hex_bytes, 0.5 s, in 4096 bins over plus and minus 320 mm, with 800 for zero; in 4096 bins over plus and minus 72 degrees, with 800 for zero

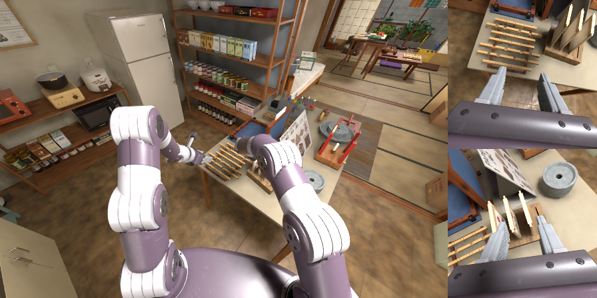R 216 623 569, 61 69 39, 53 1 -85, 48. L -93 607 545, 45 70 55, 78 0 -63, 53. Base. Camera 1668, 0 71 70, 100 0 0

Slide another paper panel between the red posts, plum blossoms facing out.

7997878F78517E67A797E8008008008008008006E9800800800
